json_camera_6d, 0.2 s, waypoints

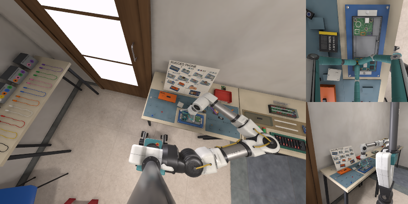R 316 118 949, 0 36 93, -69 68 -25, 6, tips 0 -9 167, 9 5 168, -7 4 168. Base. Camera 949, -1 -36 -93
{"arm": {"position": [0.316, 0.118, 0.949], "rotation": [0.724, 0.644, -0.248, -0.690, 0.678, -0.254], "gripper": 0.006, "thumb": [0.000, -0.009, 0.167], "index": [0.009, 0.005, 0.168], "middle": [-0.007, 0.004, 0.168]}, "base": [0.000, 0.000, 0.000]}

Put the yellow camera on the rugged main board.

{"arm": {"position": [0.316, 0.122, 0.954], "rotation": [0.720, 0.646, -0.254, -0.694, 0.672, -0.259], "gripper": 0.000, "thumb": [0.000, -0.007, 0.167], "index": [0.006, 0.003, 0.166], "middle": [-0.005, 0.003, 0.167]}, "base": [0.000, 0.000, 0.000]}
